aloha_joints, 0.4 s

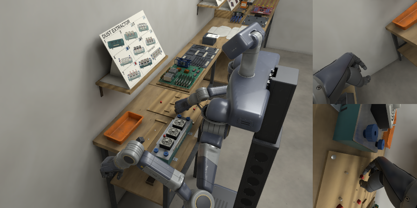R joints 89 45 -123 125 3 -69 -13, 398 -234 16, 35 -57 -74, 66 71 -24, 9, tips 15 28 124, 15 62 124, 6 43 74, -10 40 66, -22 39 59. L joints 93 59 -61 101 65 -84 -8, 418 465 153, -1 0 -100, -100 1 1, 11, tips 15 -29 125, 15 -65 126, 7 -44 74, -10 -40 66, -21 -39 60. Torso joints 552. Base. Camera -69 1030 1064, 36 -72 -59, -90 -45 -1
[1.616, 1.028, -1.067, 1.762, 1.138, -1.464, -0.131, 0.11, 0.015, -0.029, 0.125, 0.015, -0.065, 0.126, 0.007, -0.044, 0.074, -0.010, -0.040, 0.066, -0.021, -0.039, 0.060, 1.554, 0.780, -2.141, 2.187, 0.045, -1.198, -0.232, 0.09, 0.015, 0.028, 0.124, 0.015, 0.062, 0.124, 0.006, 0.043, 0.074, -0.010, 0.040, 0.066, -0.022, 0.039, 0.059, 0.552, 0.000, 0.000, 0.000]

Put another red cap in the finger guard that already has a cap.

[1.614, 1.030, -1.066, 1.761, 1.139, -1.465, -0.130, 0.11, 0.016, -0.029, 0.124, 0.015, -0.065, 0.126, 0.007, -0.044, 0.074, -0.010, -0.040, 0.066, -0.021, -0.039, 0.060, 1.658, 0.921, -2.264, 2.198, -0.004, -0.930, -0.061, 0.15, 0.015, 0.028, 0.124, 0.014, 0.071, 0.127, 0.006, 0.043, 0.074, -0.010, 0.040, 0.067, -0.021, 0.039, 0.060, 0.552, 0.000, 0.000, 0.000]
